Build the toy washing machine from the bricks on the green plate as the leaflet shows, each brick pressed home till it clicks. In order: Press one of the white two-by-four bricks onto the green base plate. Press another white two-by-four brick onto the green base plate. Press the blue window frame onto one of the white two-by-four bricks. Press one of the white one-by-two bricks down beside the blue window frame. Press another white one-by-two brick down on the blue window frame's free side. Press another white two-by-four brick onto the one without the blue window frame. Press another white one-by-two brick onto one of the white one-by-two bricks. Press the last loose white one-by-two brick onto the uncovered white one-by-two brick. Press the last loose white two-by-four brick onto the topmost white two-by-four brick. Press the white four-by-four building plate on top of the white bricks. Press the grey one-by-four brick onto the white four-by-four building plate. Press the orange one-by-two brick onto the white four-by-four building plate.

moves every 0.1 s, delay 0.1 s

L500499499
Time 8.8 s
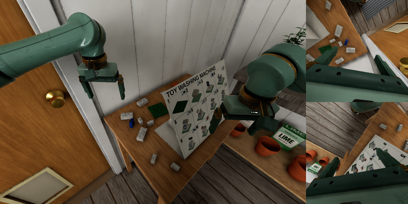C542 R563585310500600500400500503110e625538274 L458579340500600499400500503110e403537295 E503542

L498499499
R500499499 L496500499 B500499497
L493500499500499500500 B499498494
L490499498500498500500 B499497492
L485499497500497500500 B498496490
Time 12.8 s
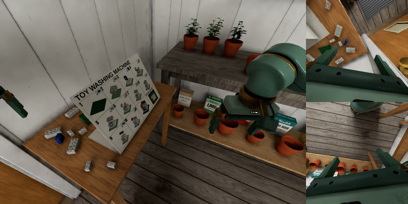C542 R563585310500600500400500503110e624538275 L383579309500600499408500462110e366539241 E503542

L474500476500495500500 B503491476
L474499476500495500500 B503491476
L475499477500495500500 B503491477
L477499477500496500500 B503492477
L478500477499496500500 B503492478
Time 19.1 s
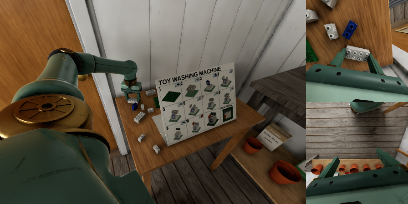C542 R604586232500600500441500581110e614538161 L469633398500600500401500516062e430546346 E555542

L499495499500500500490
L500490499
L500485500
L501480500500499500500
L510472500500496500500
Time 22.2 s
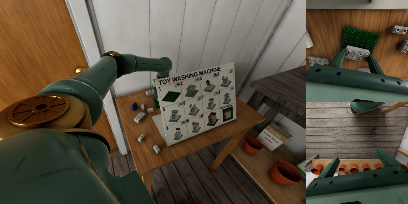C542 R604586232500600500441500581110e614538161 L513631403500600500402500481062e465551354 E555542

L499512499
L499514499
L499514499499500501500
hold
hold
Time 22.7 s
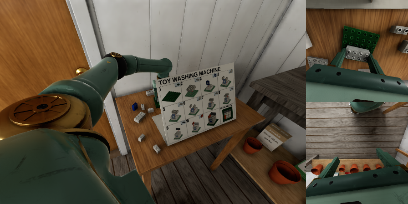C542 R604586233500600501441500581110e614539162 L513632404500600500402500480062e467553354 E555542

hold
L499506499499500500509
L499502499
L500499500500500500509
L500498500500500500514
L500498499500500500508
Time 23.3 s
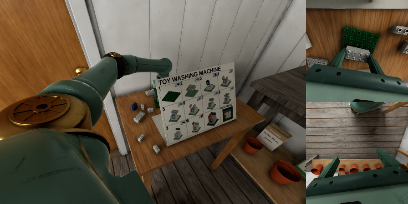C542 R604586232500600500441500581110e614538161 L513632403500600500402500480063e466552353 E555542

L499499499500500500497
L499499500500500500497
hold
L500496500
L500492500501500500500
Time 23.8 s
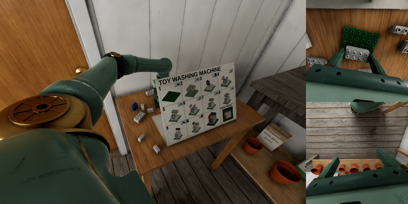C542 R604586232500600500441500581110e614538161 L513631403500600500402500480070e466552354 E555542

L500487500
L497484502501499500500
L489482510505494501504
L478483520510489503508e484486500
L468489528513486504500
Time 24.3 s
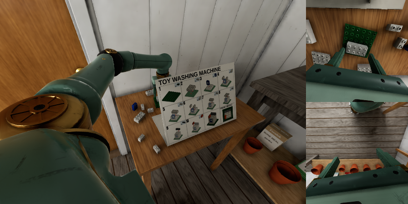C542 R604586232500600500441500581110e614538161 L511625405499600503403500477074e462549354 E555542

L466496530513487504500
L472504525511489503500
L481509518508492503500
L491507509505495502500
hold
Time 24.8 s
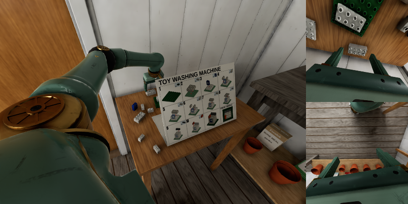C542 R604586232500600500441500581110e614538161 L497624417490597522410500457078e457547354 E555542

hold
hold
L499505501
L498510502
L498512503
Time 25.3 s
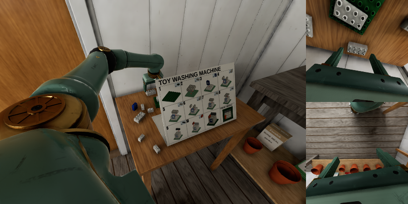C542 R604586232500600500441500581110e614538161 L496625418489597523410500456078e458548354 E555542

L498511503
L499510502
L499508501
L499506501
L499504501500500500460
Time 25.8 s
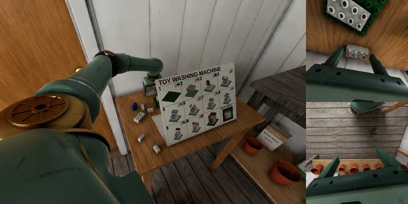C542 R604586232500600500441500581110e614538161 L495631420489597523410500456078e460551354 E555542

L499502501500500500460
L500500500500500500460
L500500499500500500490
L500499499500500500490
L500495499500500500490
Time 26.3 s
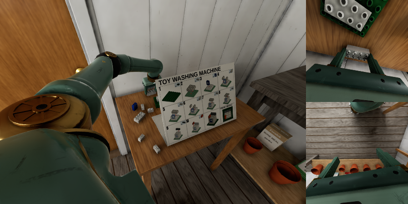C542 R604586232500600500441500581110e614538161 L495632420489597523410500456062e461552354 E555542

L500490499
L500485498
L500482498500502500500
L501483498500512500500
L502486498500524500500
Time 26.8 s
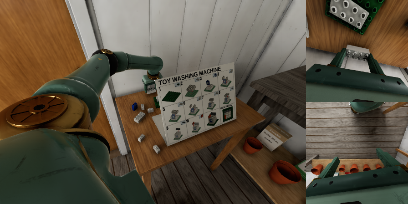C542 R604586232500600500441500581110e614538161 L496627419489597524410500457062e458549354 E555542

L503487498500531500500
L504486497500534500500
L506487495500535500500
L506488494500535500500
L507490493500535501500e490495498
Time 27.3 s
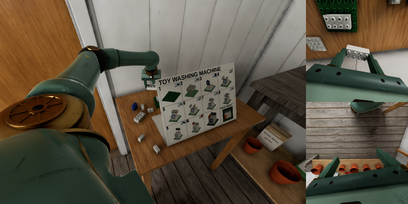C542 R604586232500600500441500581110e614538161 L498620418503597526400500509062e449547352 E555542

L509491491500535501500e492496498
L510493489500535500500e494498499
L510495488500535500500
L510496488500535500500
L509497487500535500500
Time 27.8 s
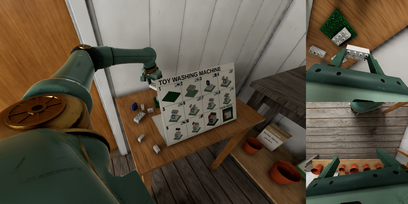C542 R604586233500600500441500581110e614538161 L503616413517597519426500567062e445545351 E555542

L509497487500535500500
L509497487500535500500
L509498487500535501500
L509499487500535501500
L509500486500535500500
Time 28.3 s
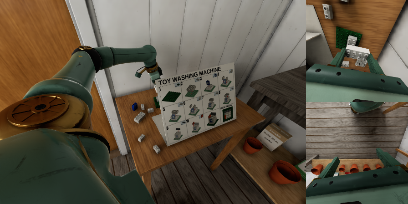C542 R604586233500600500441500581110e614538161 L508615407525597505481500598062e446547352 E555542

L508500486500535500500
L508500487500535500500e514500503
L508501487500535500500
L507502488500535500500
L506505488500535501500
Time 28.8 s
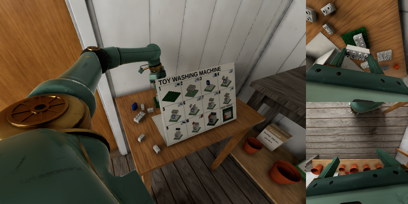C542 R604585232500600500441500581110e614538161 L512615400524597489544500590062e452547353 E555542

L505508489500535501500
L504510491500534500500
L501511494500533500500
L500510496501530500500
L500508498501523500500
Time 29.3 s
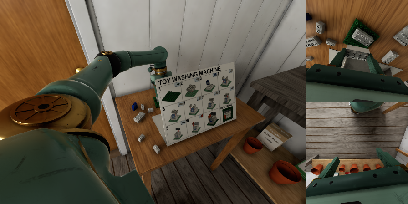C542 R604585232500600500441500581110e614538161 L515619395512596476588500547062e462551354 E555542

L499506499500517500500
L499504499500511500500
L499502499501506500500
L499500500
L499499500500500500500
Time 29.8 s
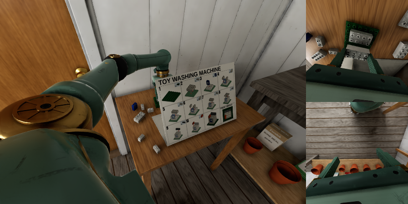C542 R604585232500600500441500581110e614538161 L515622394505597475598500520062e467554353 E555542

hold
hold
hold
hold
L501503500499500501500
L501506499
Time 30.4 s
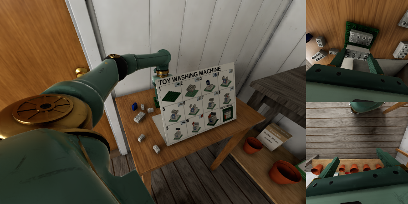C542 R604585232500600500441500581110e614538161 L515622394505597475598500520062e467554353 E555542

L501511499499500501500
L500514500
L499513500
L499508501
L499505501
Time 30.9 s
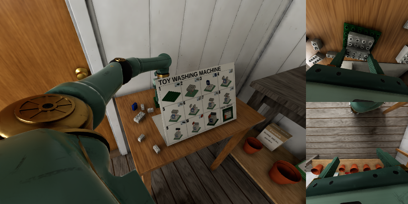C542 R604585232500600500441500581110e614538161 L515628394504596473598502519062e471557353 E555542

L500504500
L500506500
L500508499
L500512499
L500515499
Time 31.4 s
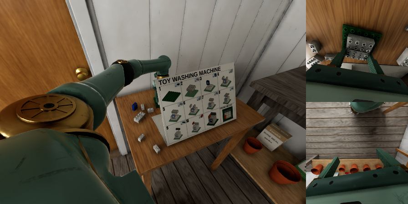C542 R604585233500600500441500581110e614538161 L515630395504596473598501520062e473558353 E555542

hold
hold
hold
L499507499500501501509
L499502499e498496501
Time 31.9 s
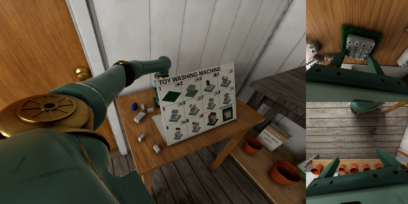C542 R604586233500600501441500581110e614539162 L515631396504596473598501520062e474559353 E555542

L500500499
L500498499500500500514
L500498499500500500508
L499499500500500500497
hold
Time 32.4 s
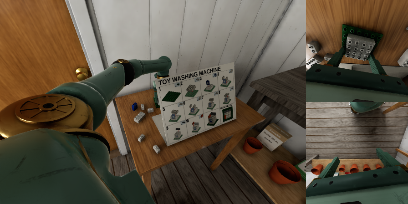C542 R604586232500600500441500581110e614538161 L515631395503596473598502519072e473558352 E555542

L500499500500500500497
L500495500
L500491500500499499500
L499488500
L498483499501498500500
